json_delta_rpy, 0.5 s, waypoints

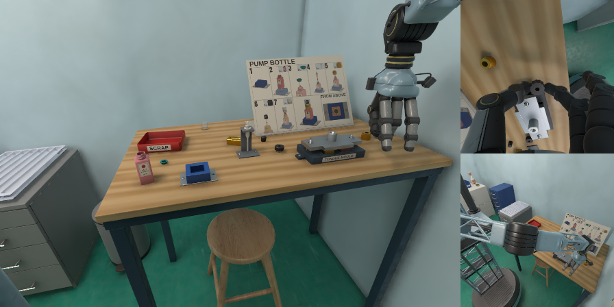R 686 551 81, 0 0 -100, -22 -98 0, 25, tips 0 -25 175, 30 94 176, 0 23 178, -30 105 172. Base. Camera 183 -10 338, 9 89 -45, 99 -12 -4

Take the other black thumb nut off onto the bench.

{"arm": {"position": {"x": 20.4, "y": -14.0, "z": -46.7}, "rotation": {"roll": 0.2, "pitch": -0.3, "yaw": -26.1}, "grip": 0.07, "thumb": {"thumb_x": 0.0, "thumb_y": 8.3, "thumb_z": -2.7}, "index": {"index_x": 0.0, "index_y": -0.2, "index_z": 0.0}, "middle": {"middle_x": 0.0, "middle_y": -14.7, "middle_z": -4.4}, "ring": {"ring_x": 0.0, "ring_y": 3.3, "ring_z": -2.3}}, "base": {"forward": 0.2, "left": 0.0, "turn_left": 0.0}}
